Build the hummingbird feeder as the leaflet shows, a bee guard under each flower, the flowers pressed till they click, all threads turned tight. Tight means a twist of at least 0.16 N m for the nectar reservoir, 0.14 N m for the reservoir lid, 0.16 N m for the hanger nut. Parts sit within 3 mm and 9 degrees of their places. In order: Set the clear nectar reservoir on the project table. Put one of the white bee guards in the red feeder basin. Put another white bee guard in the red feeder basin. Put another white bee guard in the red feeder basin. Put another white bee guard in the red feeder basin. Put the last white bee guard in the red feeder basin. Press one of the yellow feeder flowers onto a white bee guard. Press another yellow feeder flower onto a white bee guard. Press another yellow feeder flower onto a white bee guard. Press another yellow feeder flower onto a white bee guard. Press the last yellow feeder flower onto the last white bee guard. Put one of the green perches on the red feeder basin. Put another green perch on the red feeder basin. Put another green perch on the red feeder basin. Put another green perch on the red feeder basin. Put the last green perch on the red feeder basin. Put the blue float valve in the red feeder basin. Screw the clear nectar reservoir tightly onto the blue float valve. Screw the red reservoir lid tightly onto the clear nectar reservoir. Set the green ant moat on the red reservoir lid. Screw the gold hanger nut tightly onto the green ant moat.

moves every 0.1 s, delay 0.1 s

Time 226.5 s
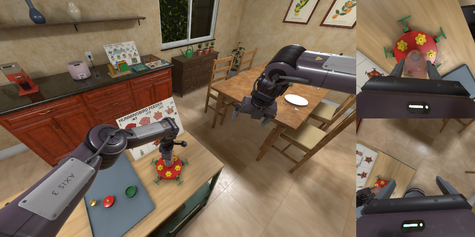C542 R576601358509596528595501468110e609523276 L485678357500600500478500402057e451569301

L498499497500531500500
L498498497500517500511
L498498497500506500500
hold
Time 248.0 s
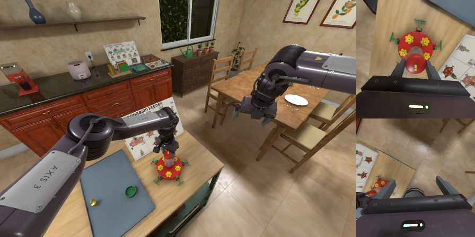C542 R576601358509596528595501468110e609523277 L486665357500600500424500565053e445562303

L498502498500556500500e506499501
L499502498500556500500e505503500
L499502498500555500500e506502500
L499502498500556500500e505504499
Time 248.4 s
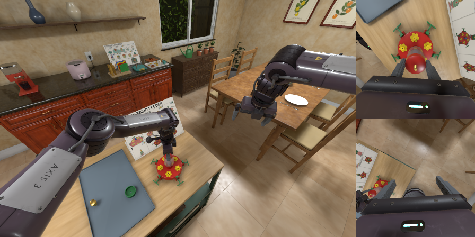C542 R576601358509596528595501468110e609523276 L485664357500600500498500600053e446559303

L499502498500556500500e504505499
L499502498500556500500e505504500
L499502498500556500500e506502500
L499502498500556500500e505505500
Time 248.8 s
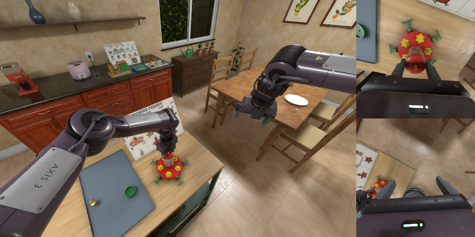C542 R576601358509596528595501468110e609523276 L486665357500600500574500568053e446559303

L499502498501556500500e503504501
L499502498501556500500e502504500
L499502497500556500500e504503499
L499502497500555500500e504504500
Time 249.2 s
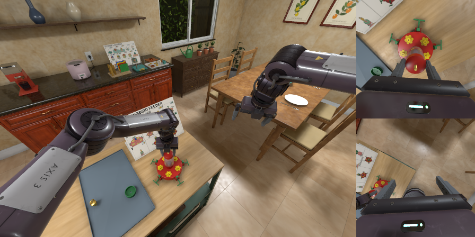C542 R576601358509596528595501468110e609523276 L486665357500600501599500489053e446559303

L499502497500556501500e506504499
L498502497500556501500e505505499
L498502497500556500500e504504500
L498502497500556500500e504505500
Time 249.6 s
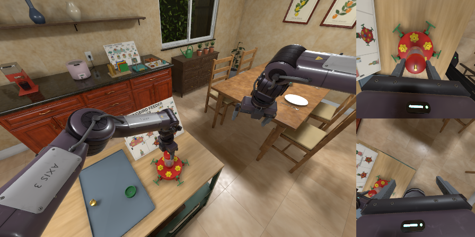C542 R576601357509596528595501468110e609523276 L486665357500600500558500418053e446559303

L498502497500556501500e506506499
L498502497500556500500
L498502497500555500500
L498501498500552500500
